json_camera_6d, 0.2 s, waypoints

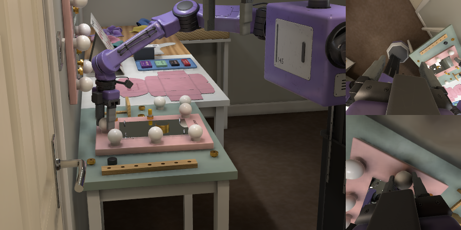R -229 30 1878, -4 97 26, -70 -21 68, 46. L 127 -206 1298, 2 95 31, -73 -20 65, 94. Base. Camera 662, -2 -95 -31
{"right": {"position": [-0.229, 0.030, 1.878], "rotation": [-0.711, 0.153, -0.686, -0.702, -0.210, 0.681], "gripper": 0.046}, "left": {"position": [0.127, -0.206, 1.298], "rotation": [-0.681, 0.238, -0.693, -0.732, -0.200, 0.651], "gripper": 0.094}, "base": [0.000, 0.000, 0.000]}

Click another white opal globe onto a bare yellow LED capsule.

{"right": {"position": [-0.228, 0.048, 1.885], "rotation": [-0.711, 0.157, -0.685, -0.702, -0.210, 0.681], "gripper": 0.036}, "left": {"position": [0.126, -0.206, 1.298], "rotation": [-0.681, 0.239, -0.692, -0.732, -0.200, 0.651], "gripper": 0.094}, "base": [0.000, 0.000, 0.000]}
